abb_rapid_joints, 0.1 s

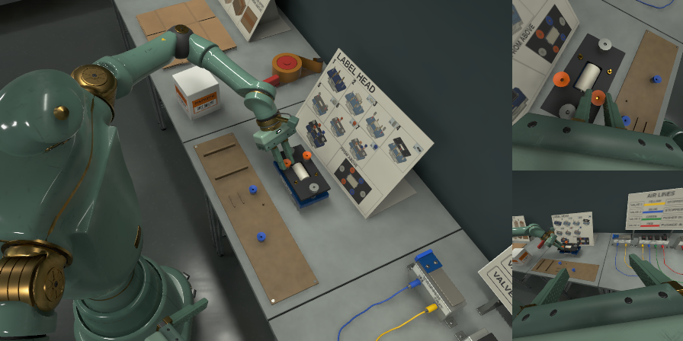R joints 14 69 33 125 -96 83 -37, 416 -320 1262, 64 65 -41, 73 -68 5, 110. L joints 77 61 -82 103 -113 58 -23, 536 245 963, 37 -41 -83, -74 -67 0, 22. Torso joints 355. Base. Camera 473 -530 2000, -2 58 -81, 100 3 0
T_ROB_R: MoveAbsJ [13.6,69.1,33.1,125.1,-95.9,82.8,-37.2], vmax, fine, tool0;
T_ROB_R: g_MoveTo 110.0;
T_ROB_L: MoveAbsJ [76.6,60.8,-82.4,102.9,-112.8,57.7,-23.0], vmax, fine, tool0;
T_ROB_L: g_MoveTo 21.6;
Set_torso [354.5];
Set_base [0.0,0.0,0.0];

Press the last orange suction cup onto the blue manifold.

T_ROB_R: MoveAbsJ [13.5,69.0,33.1,125.1,-96.0,82.8,-37.2], vmax, fine, tool0;
T_ROB_L: MoveAbsJ [76.8,61.0,-82.2,103.2,-113.0,57.7,-22.9], vmax, fine, tool0;
T_ROB_L: g_MoveTo 41.6;
